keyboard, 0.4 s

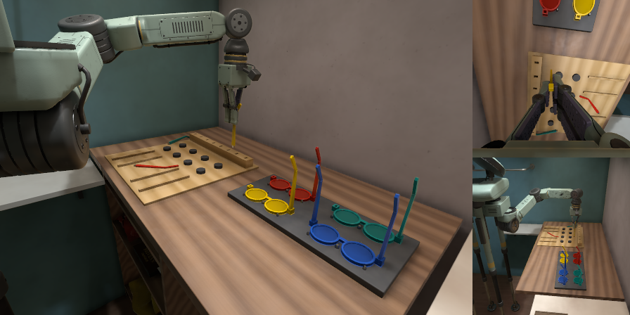R -5 164 724, -2 100 -1, -69 -2 -72, 4. Base. Camera 1135, 1 37 93, 100 -3 0

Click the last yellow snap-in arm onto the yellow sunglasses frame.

> d8 s26 e17 l1 x4
